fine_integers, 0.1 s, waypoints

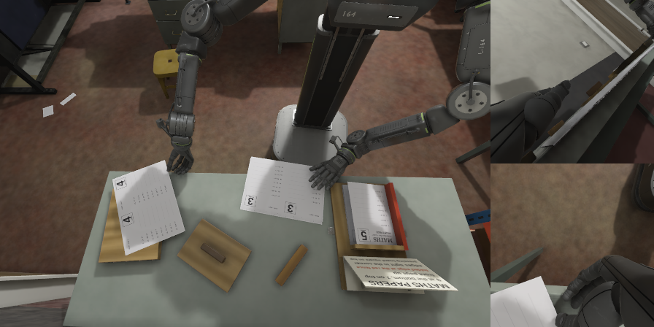R 534 -556 750, 74 -45 -50, -42 26 -87, 15, tips 13 26 104, 18 53 105, 3 53 105, -10 53 102, -23 55 92. L 480 -49 703, 56 -43 -71, -56 43 -71, 25, tips 47 -87 63, 22 -121 81, 3 -127 88, -15 -122 82, -33 -103 71. Base. Camera 795 -216 1484, -40 -11 -91, -18 98 -4
53396,-55571,75017,-11528,20639,-11941,1450,1301,2595,10399,1785,5302,10545,311,5308,10536,-1036,5313,10224,-2329,5531,9199,48035,-4931,70303,-11586,23582,-9759,2471,4665,-8680,6291,2236,-12122,8091,317,-12700,8821,-1469,-12169,8164,-3310,-10313,7107,0,0,0

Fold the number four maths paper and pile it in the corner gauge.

53376,-55548,75047,-11576,20583,-11929,1439,1299,2622,10402,1782,5304,10544,313,5315,10534,-1034,5319,10221,-2328,5536,9197,48021,-4928,70265,-11601,23668,-9648,2457,4724,-8652,6313,2233,-12102,8156,316,-12978,8419,-1523,-12129,8206,-3309,-10366,7171,14,61,-4
